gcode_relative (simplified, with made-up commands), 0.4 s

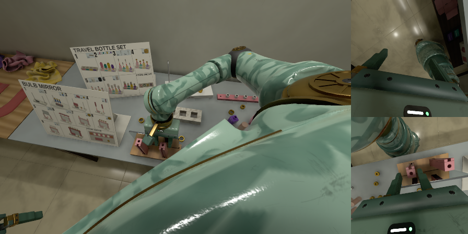R 245 -88 184, -20 18 -96, 69 72 0, 42. L 271 398 187, 0 -1 -100, 0 -100 1, 110. Base. Head -35 60. Camera 91 -38 657, 41 -29 -87, -57 -82 0

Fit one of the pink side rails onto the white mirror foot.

T1 G91 G1 X1.2 Y4.0 Z-24.6 A0.4 B-0.3 C-0.4 S44.1
